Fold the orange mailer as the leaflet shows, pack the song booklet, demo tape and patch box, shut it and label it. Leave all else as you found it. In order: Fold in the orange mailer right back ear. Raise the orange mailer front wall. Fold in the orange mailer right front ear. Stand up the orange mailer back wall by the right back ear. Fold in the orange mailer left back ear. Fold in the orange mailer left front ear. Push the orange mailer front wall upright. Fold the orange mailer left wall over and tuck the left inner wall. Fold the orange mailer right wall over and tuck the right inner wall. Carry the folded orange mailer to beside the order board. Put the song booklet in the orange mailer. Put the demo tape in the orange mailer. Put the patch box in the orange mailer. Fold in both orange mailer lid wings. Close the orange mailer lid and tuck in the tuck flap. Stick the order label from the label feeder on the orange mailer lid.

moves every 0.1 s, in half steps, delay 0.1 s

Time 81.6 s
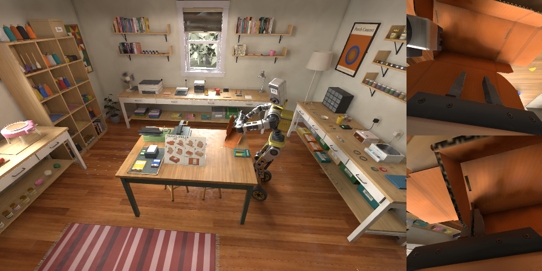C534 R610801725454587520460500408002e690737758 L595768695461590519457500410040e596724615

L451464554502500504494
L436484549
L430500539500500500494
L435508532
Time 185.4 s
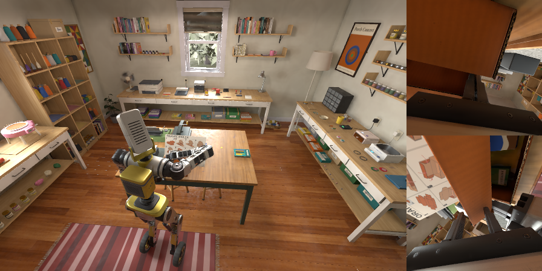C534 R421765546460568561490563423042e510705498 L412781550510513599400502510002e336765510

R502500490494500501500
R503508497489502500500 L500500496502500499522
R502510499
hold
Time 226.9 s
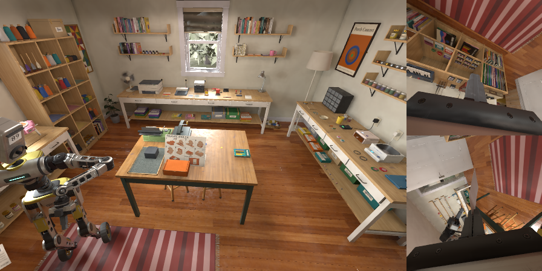C534 R237741344591540513459591508000e118694357 L309743375513582444597500523000e332707468

B548503575
B549504578
R502500499 B550504580
B551504582
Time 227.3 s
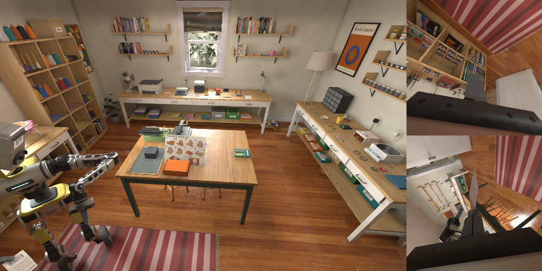C534 R273742337585540534458591499000e153694323 L336743384525582449590500544000e337707480

B553504583
B553504584
L501502502 B554504585
B554504587
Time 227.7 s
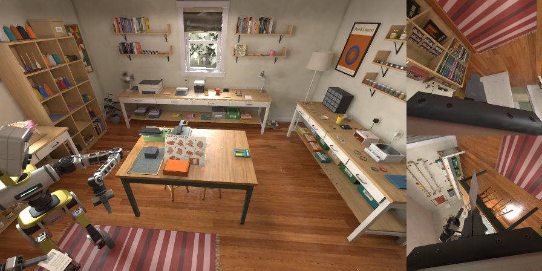C534 R318741341572540556460591487000e213694291 L365743403539582458573500568000e339707497

B555505587
B555505587
B555504588
B555504588
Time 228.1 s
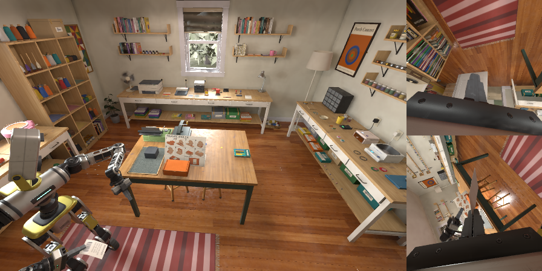C534 R353741353557540571464591478000e255694281 L384743424547582468556500583000e338707509

B555504587
B554504586
B554504586
B553505585
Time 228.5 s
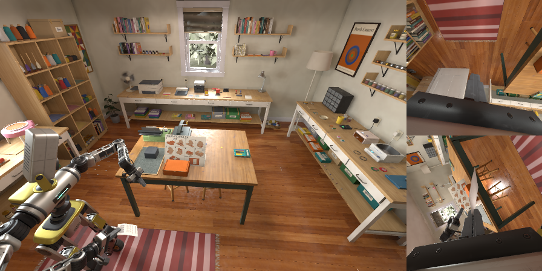C534 R388742376537540584471591469000e312694281 L399743453554582481532500595000e332707522

B553504583
B552504581
B550504580
B549504578
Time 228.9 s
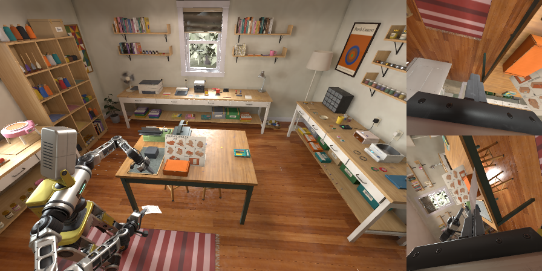C534 R414741405515540590480591463000e365694295 L407743483557582495508500600000e324707533

B548503576
B546503574
B544503571
B543502568
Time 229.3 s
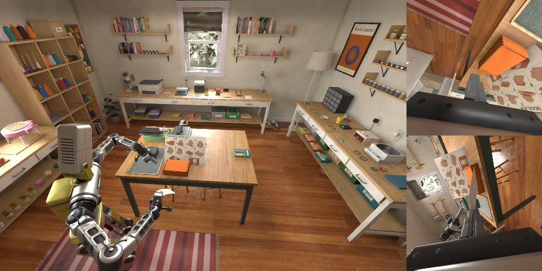C534 R431742437494540591488591459000e409694319 L406743511556582508485500599000e314707542

L500500500 B541502565
B539502562
B537502559
B535502556
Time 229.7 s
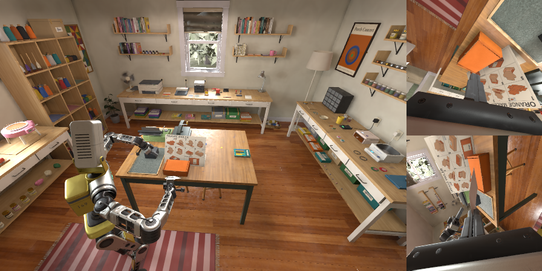C534 R440741467476540588497591458000e441694347 L401743534554582519466500594000e305707547

B533502552
R499500498 B531501548
B528501544
B525501540
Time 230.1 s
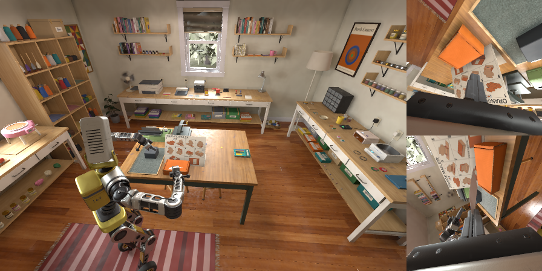C534 R442742491463540584503591458000e463694374 L393743552550582527452500588000e296707549

B522501536
R500500500 L502500499 B520500532
B518500527
B515500523
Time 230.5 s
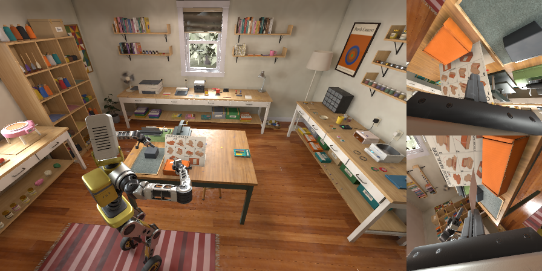C534 R442742507454540579508591458000e475694395 L387743563547582532443500582000e290707550

B512500519
R499498498 B509500514
R501500497 B506500509
B503500505
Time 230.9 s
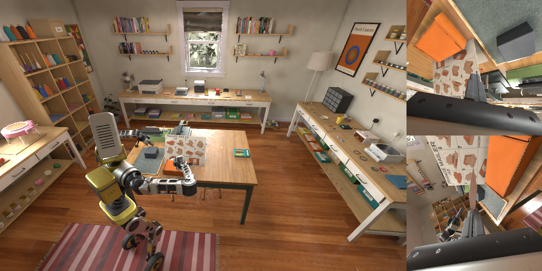C534 R441741516450540577510591459000e481694406 L384743568545582535439500579000e287708551

hold
hold
hold
hold
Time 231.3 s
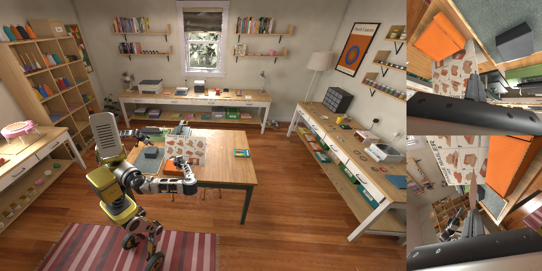C534 R441742516450540577510591459000e482694408 L383743569545582535438500579000e287708551

R500526526506498504500
R501550552512496508500
R502566565516496511500
R502568565516496513500
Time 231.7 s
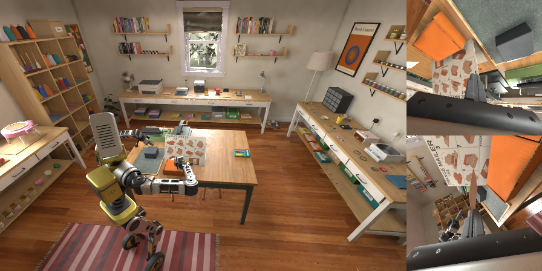C534 R441748523447534578507593464000e483702413 L383743569545582535438500579000e287708551

R502568566516496513500
R503566568518496512500
R501568552515498509500e469578555
R499572529509500507500
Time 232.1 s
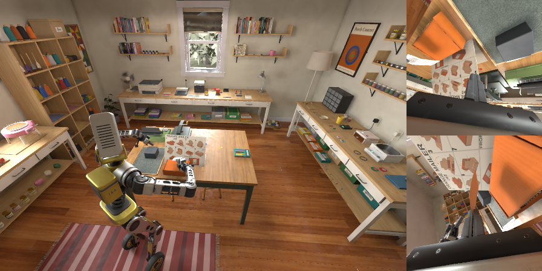C534 R442763538442519579500597476000e479723426 L383743569545582535438500579000e287707551

R500554511
R499530503503500501500
R502510504
R501506502
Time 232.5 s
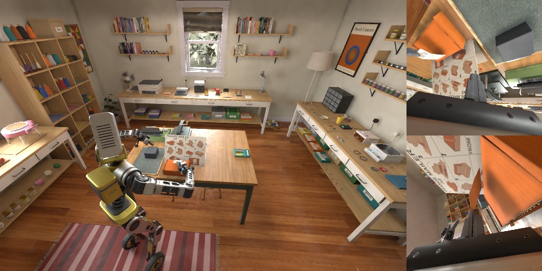C534 R441773540441515579497598479000e474733431 L383743569545582535438500579000e287707551

R500504500
hold
hold
hold
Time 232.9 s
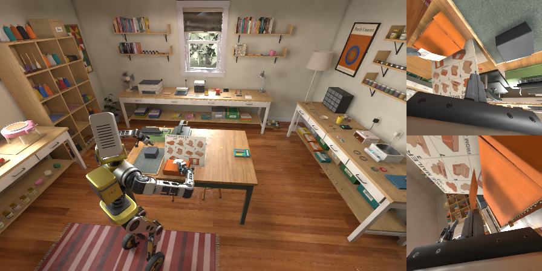C534 R441773540441515579497598479000e474734431 L383743569545582535438500579000e287707551

R502508495500498500500
R504518489500494500500
R503528492
R501530497
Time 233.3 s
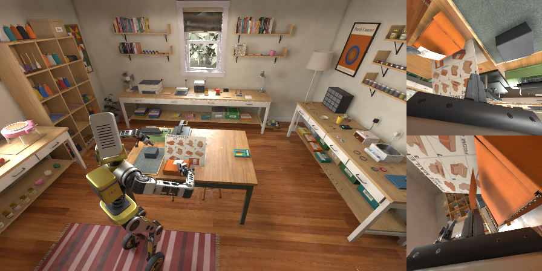C534 R442776539439515578498598479000e473734431 L383743569545582535438500579000e287707551

R498530496498500501500
R499528492494500501500
R499526492492500501500
R499522494494500501500
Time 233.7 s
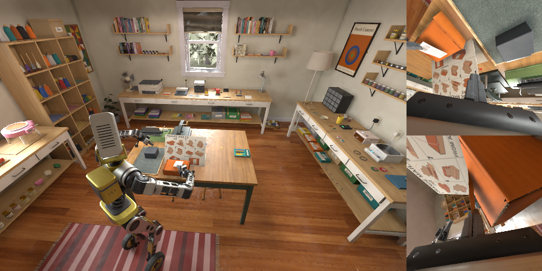C534 R442782537439517577498597477000e472737432 L383743569545582535438500579000e287707551

R498514496496500500500
hold
R502496499
R502492499500500500512
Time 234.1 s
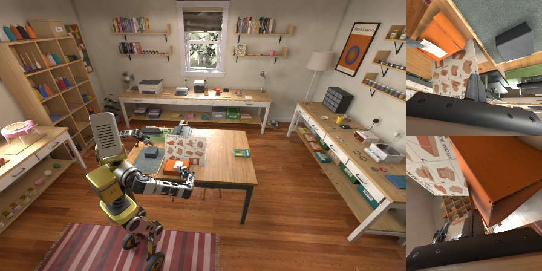C534 R442785537439519577497597474000e471737433 L383743569545582535438500579000e287707551

hold
hold
hold
R501498497
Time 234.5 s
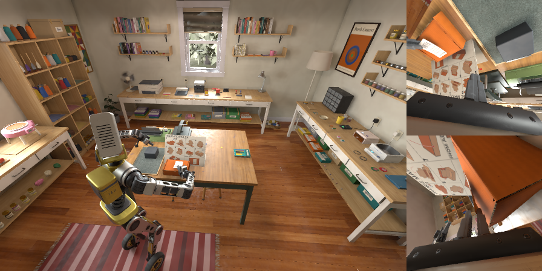C534 R442784537439519577498597474012e472737432 L383743569545582535438500579000e287707551

R513496484
R522492471
R519494474
R510496487
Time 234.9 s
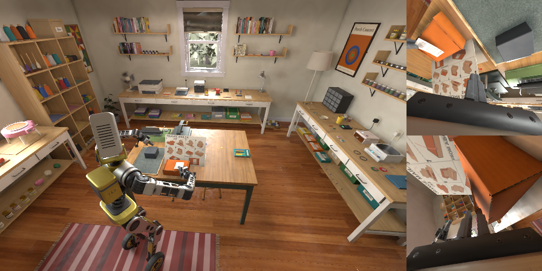C534 R445783533439519577498597474012e473735429 L383743569545582535438500579000e287707551

R505498496
hold
hold
hold
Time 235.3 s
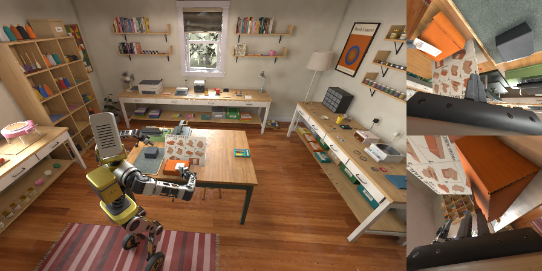C534 R446782532439519577497597474012e474735428 L383743569545582535438500579000e287707551

hold
R500500500500500500488
hold
hold
hold
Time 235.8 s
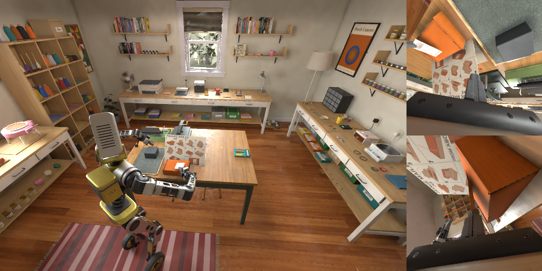C534 R446782532439519577497597474000e474735428 L383743569545582535438500579000e287707551

R498496501502502499500 L512506497
R497480503508506499500 L544520490500504500500
R494470511511508500500 L574534484500508500500
R486474523506506499500 L587540480499508503500
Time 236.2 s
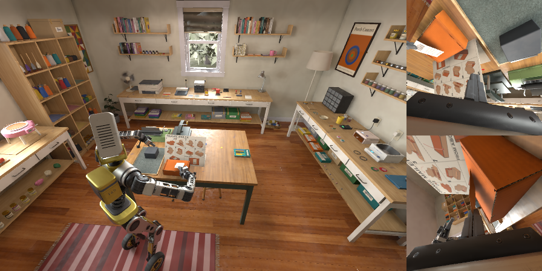C534 R445779532441517579497597478000e474735426 L389746567546582534440500580000e291709552

R480484530 L589540479499508503500
R485504526 L587542480500510500500
R491520515 L587540480500510500500
R494528502496500502500 L586540478500508500500e583518501
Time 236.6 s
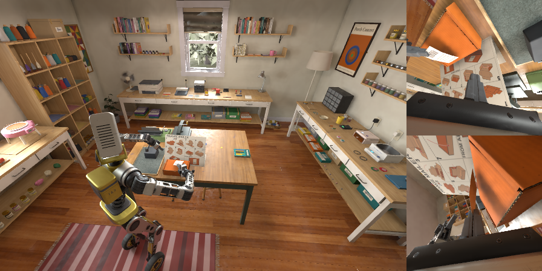C534 R442778538443515581497598479000e473736429 L409755563547583530446500584000e309715557

R498528496494500501500 L586540478500508500500
R499526492494500501500 L585540481500508500500
R499520494494500501500 L584544483500508500500
R500512496 L580554488500508500500
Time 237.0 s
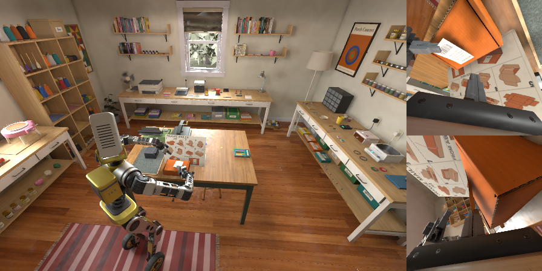C534 R442784537443518580496597476000e471738430 L427764559548584527451500587000e328720556

L573558493500510500500
L563562499500508500500
R500500500 L549556503500506500500
L529536503500504500500
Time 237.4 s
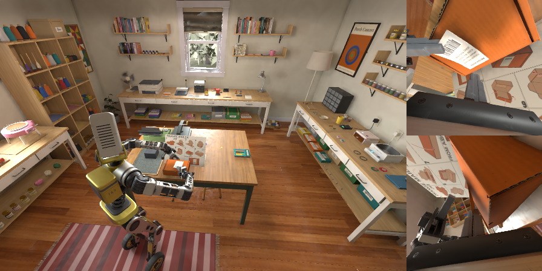C534 R442785537443519580496597474000e471738430 L443777557549584524456500590000e343725551

L512516502
L503504503
L501502502
hold
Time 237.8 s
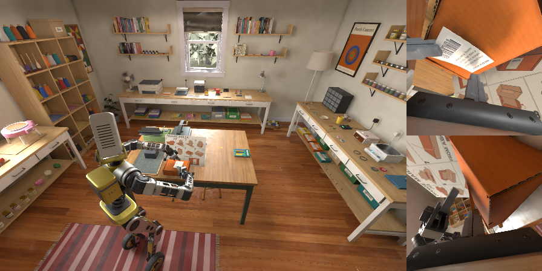C534 R442785537443519580497597474000e471738430 L445780558549584523457500590000e347728548

hold
L501518502
L501534502e502508495
L500536500
L499526498
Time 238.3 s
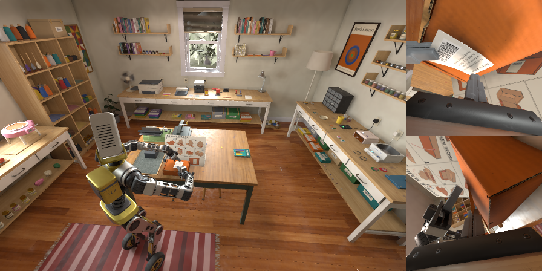C534 R442785537443519580496597474000e471738430 L446784558549584523457500590000e347729548

L499522498
L500516500
L500514500
hold
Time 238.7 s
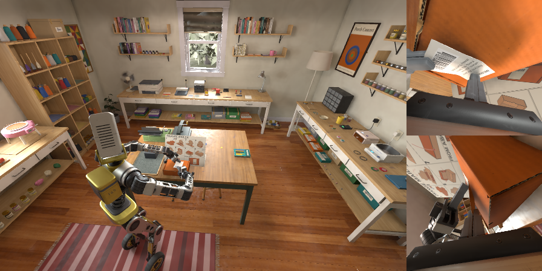C534 R442785537443519580497597474000e471738430 L445788558550584523457500590000e347730547

hold
R500498500
R500496500501500502512
R500496500
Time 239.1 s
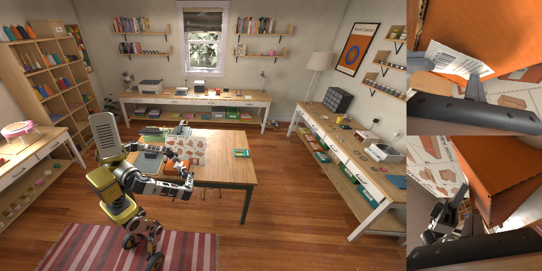C534 R442784537443519580497597475006e471738430 L446788558550583524457500590000e347730547

R504498498
R510498489
R517498479
R523498468
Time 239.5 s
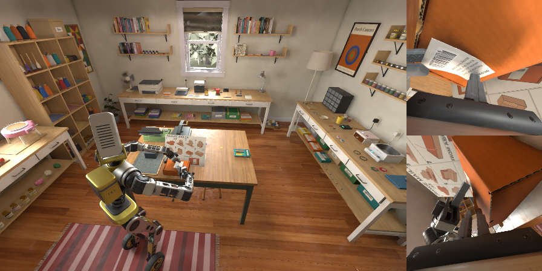C534 R443783535443519580496597475012e472738429 L446788558550583524457500590000e347730547

R529496461
R540488446e520472455
R550476433498500501518
R553460431
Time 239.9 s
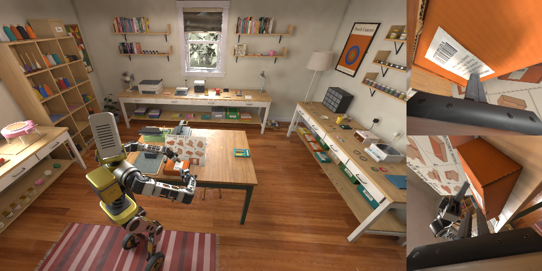C534 R450781525443519580496597475013e475734421 L446788558550583524457500590000e347731547

R549450436500498500540
R543448442500498500540
R537454449500500500519
R525470467
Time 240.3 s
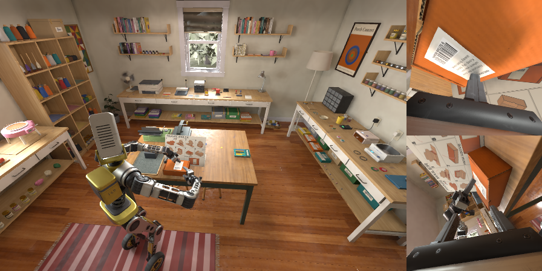C534 R460771511443519580496597474079e478725408 L446788558550583524457500590000e347731547

R513486486
R505496496
R504498498
hold
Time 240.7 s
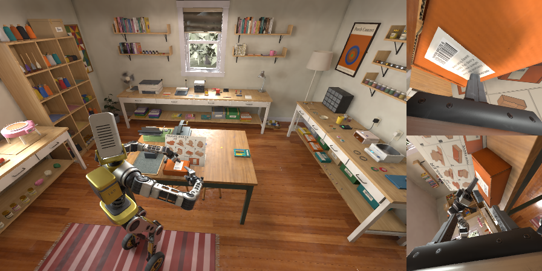C534 R462768507443519580496597474079e478721403 L446788558550583524457500590000e347731547

hold
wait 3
R503504501
hold
hold
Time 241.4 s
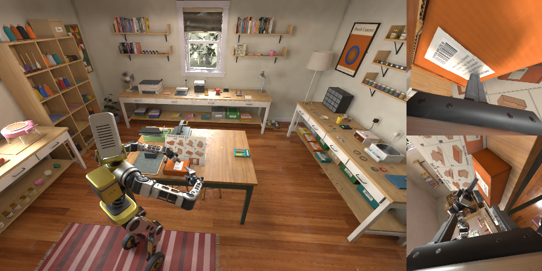C534 R463768507443519580496597474079e478721403 L446788558550583524457500590000e347731547

hold
L500502500
L498490494
L496488465
L493492438
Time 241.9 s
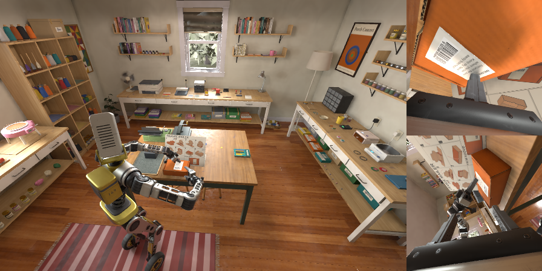C534 R463768507443519580496597474079e478721403 L445787557549584523457500590000e347730547

R500500500 L494512450
L497526482
L499522498
L500512500
